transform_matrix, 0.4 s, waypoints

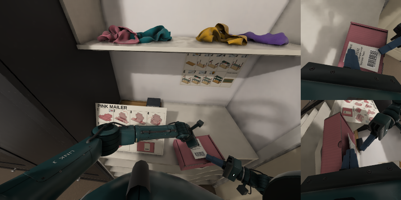R 300 -331 846, 65 73 -21, 21 9 97, 0. L 394 -284 872, 19 -60 -78, -98 -14 -14, 0. Base. Head -5 40. Camera 114 -7 1421, 76 -6 -64, -8 -100 0
right matrix: -0.730 0.209 0.650 0.300 0.676 0.088 0.731 -0.331 0.096 0.974 -0.205 0.846; gripper: 0.000
left matrix: 0.028 -0.981 0.193 0.394 -0.790 -0.140 -0.597 -0.284 0.613 -0.136 -0.778 0.872; gripper: 0.000
base: 0.000 0.000 0.000
head: -0.079 0.698

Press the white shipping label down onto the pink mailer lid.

right matrix: -0.730 0.209 0.650 0.300 0.676 0.088 0.731 -0.330 0.096 0.974 -0.206 0.847; gripper: 0.001
left matrix: 0.027 -0.980 0.195 0.393 -0.789 -0.140 -0.598 -0.283 0.613 -0.138 -0.778 0.843
